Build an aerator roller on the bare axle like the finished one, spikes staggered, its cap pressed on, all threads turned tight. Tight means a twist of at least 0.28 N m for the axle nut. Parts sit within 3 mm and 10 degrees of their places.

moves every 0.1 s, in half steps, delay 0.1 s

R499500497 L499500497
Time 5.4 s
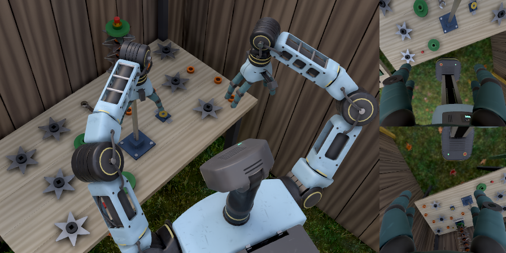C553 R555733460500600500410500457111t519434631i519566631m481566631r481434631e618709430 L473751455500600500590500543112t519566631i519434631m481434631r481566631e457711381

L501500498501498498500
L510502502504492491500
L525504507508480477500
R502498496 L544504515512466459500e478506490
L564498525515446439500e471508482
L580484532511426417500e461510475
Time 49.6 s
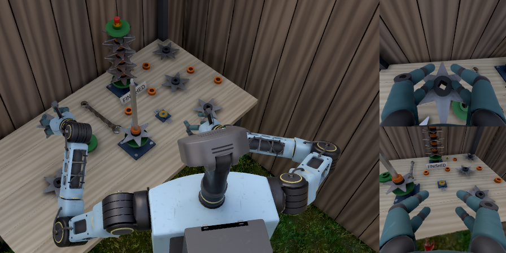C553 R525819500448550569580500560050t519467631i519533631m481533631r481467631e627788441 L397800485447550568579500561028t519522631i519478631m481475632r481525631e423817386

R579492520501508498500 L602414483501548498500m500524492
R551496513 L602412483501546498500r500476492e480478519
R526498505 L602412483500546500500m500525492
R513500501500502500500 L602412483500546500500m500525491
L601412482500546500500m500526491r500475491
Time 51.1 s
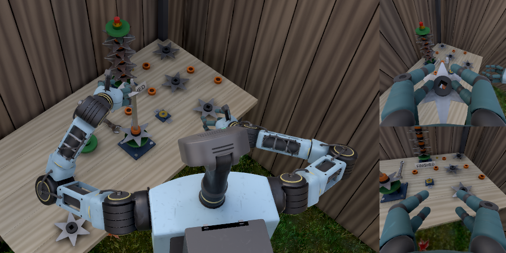C553 R536818503451550571582500557050t519467631i519533631m481533631r481467631e634784436 L456752477520550584597501477028t519522631i519478631m481475632r481525632e412791409

L508490497r500470488
Lm500531487
hold
Lr500469488
Lm500532486r500469487
hold
R499500497 Lr500468487
Lm500533485
Lr500467486
Lm500534485
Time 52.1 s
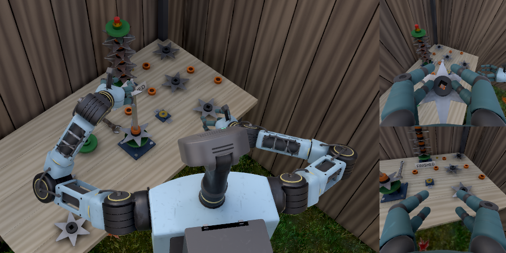C553 R536819503451550571582500557050t519467631i519533631m481533631r481467631e634784436 L458751477523550584597500474028t519522631i519478631m481475632r481524632e411788409

Lm500534484
Lr500466485
Lm500535484
L503498499m500535483
L506498511r500465485
L509498528m500536483r500465484
L515498553500498500500
L521498574m500536482r500464484
L525498584m500537482r500464483
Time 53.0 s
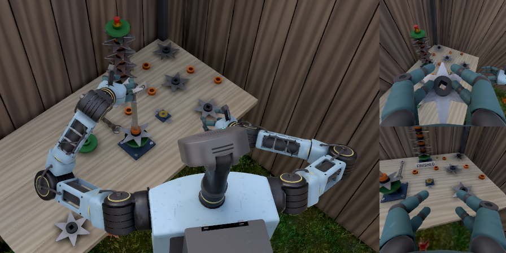C553 R536819503451550571582500557050t519467631i519533631m481533631r481467631e634785436 L459751481523550584597500474028t519522631i519478631m481475632r481525632e412787412

L526498587500498500500
L523504574r500463483
L518510557502498501500
L511520534m500538481r500463482
L504530515r500462482
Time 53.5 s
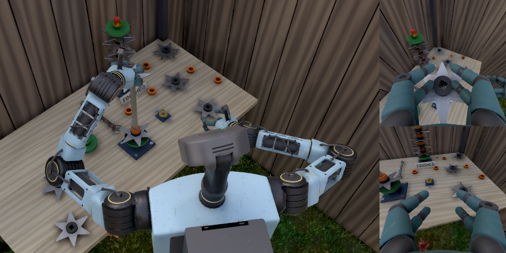C553 R536819503451550571582500557050t519467631i519533631m481533631r481467631e634785436 L464751498522551583597500475028t519522631i519478631m481475632r481524632e418785420

L501538503
L501542498r500462481
L499550497r500461481
L501562498m500539481
L499586497m500539480
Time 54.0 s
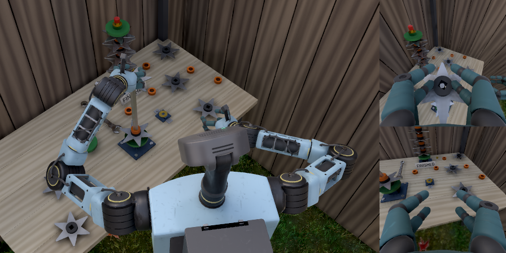C553 R536819503451550571582500557050t519467631i519533631m481533631r481467631e634784436 L464761500521550584597500476028t519522631i519478631m481475632r481524632e418791416

L501610498r500461480
L501628498e488558426
L502638496e489554423
L502642496e494550422
L502644496e501548426
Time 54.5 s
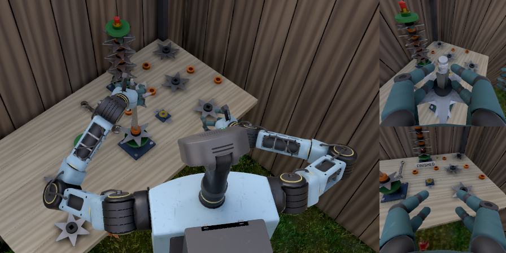C553 R536819503451550571582500557050t519467631i519533631m481533631r481467631e634785436 L464785500521550584597500476028t519522631i519478631m481475632r481524631e416803402

L502644496e505544432
L502640496t500506500i500494500m500534483r500466483e510540439
L502620496t500513500i500487500m500527487r500473487e512532450
L502598496m500525488r500475488e512524464
L502570496t500508500m500524489r500477489
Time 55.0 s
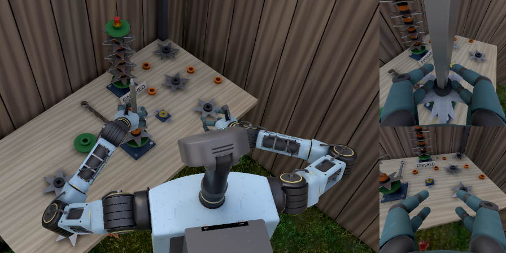C553 R536819503451550571582500557050t519467631i519533631m481533631r481467631e634785436 L464811500521550584597500476038t519527631i519474631m481475631r481524631e417810391

L500548496m500522490r500479490
L499526497m500521491r500481491
Lm500520492r500483493
Lm500518493r500484494
Lm500516494r500486495
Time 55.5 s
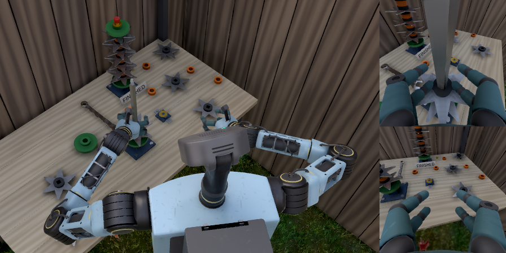C553 R536819503451550571582500557050t519467631i519533631m481533631r481467631e634785436 L464821500521550584597500476053t519535631i519465631m481475630r481525629e418812387

Lm500514495r500488496
Lm500512496r500489497
L499496488m500511497r500491498
L496492476m500509497r500493498
L488486453m500507498r500494499
L481478425m500505499r500496499
L471470410500502500500m500502500r500499500
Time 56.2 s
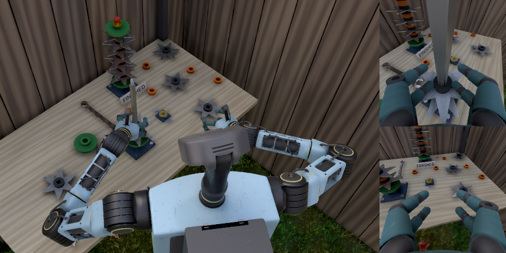C553 R536819503451550571582500557050t519467631i519533631m481533631r481467631e634785436 L463820496521550584597500476053t519535631i519465631m481478628r481523629e415810382

L457462406500510500500m500490503r500510502
L443454413498520499500m500487503r500512502
L435444426497530501500m500488502r500511502e435354411
L429434439497538501500m500492501r500507501e470400422
L423424447500544500500
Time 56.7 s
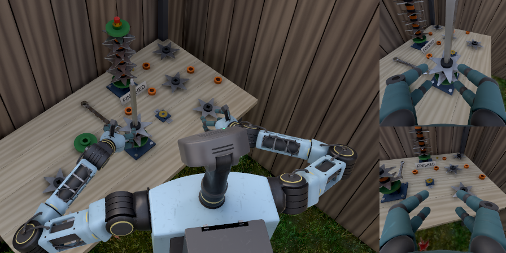C553 R536819503451550571582500557050t519467631i519533631m481533631r481467631e634785436 L452812478530551581594500465054t519535631i519465631m481468631r481532631e403788363

L414418448503546499500
L411416449503546499500
L421422451503544497500
L439438461503536499500
L460458473503524499500
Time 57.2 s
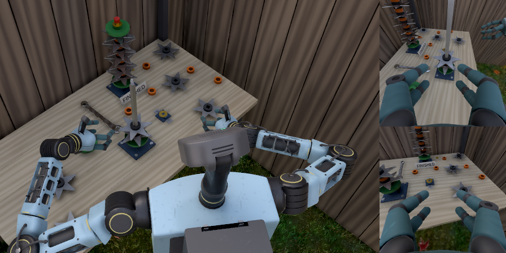C553 R536819503451550571582500557050t519467631i519533631m481533631r481467631e634785436 L435797468553551568579499439054t519535631i519465631m481465631r481535631e406790357

L479476484503514499500
hold
hold
hold
hold
